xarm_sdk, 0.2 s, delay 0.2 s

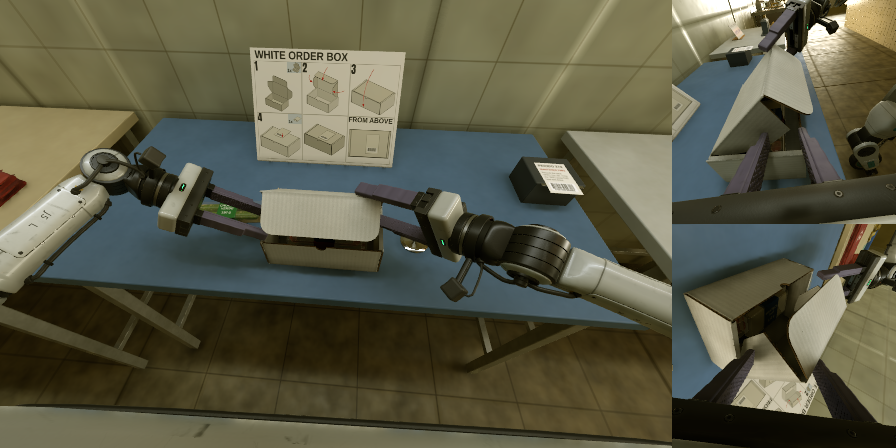R 488 -51 151, 60 71 -36, -1 46 89, 90. L 466 165 115, 3 -87 -49, -100 -3 0, 44. Base. Head 3 52. Camera 145 4 527, 62 3 -78, 5 -100 0
right.set_servo_cartesian([488.5, -51.5, 151.4, 111.8, 16.5, 146.3])
right.set_gripper_position(595)
left.set_servo_cartesian([466.5, 165.0, 115.0, -179.9, -60.3, -88.2])
left.set_gripper_position(295)
base.move(0.0, 0.0, 0.0)
head.move(2.8, 51.7)

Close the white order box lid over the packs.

right.set_servo_cartesian([487.7, -67.3, 150.3, 111.6, 17.3, 146.6])
right.set_gripper_position(592)
left.set_servo_cartesian([465.3, 180.3, 114.5, -180.0, -59.8, -89.1])
base.move(-0.2, 0.0, 0.0)
